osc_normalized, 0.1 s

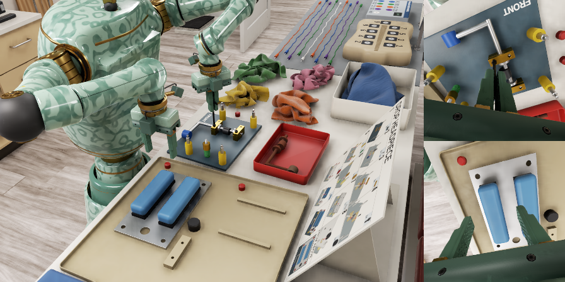R 372 -224 141, 0 1 -100, 100 0 0, 64. L 379 66 113, -1 1 -100, 62 78 0, 4. Base. Camera 881 -894 737, -39 72 -57, 90 44 -6

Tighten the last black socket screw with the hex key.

[0.000, 0.000, 0.000, 0.000, 0.000, 0.000, -0.16, -0.003, 0.004, 0.000, -0.003, 0.008, -0.142, 1.00, 0.000, 0.000, 0.000]
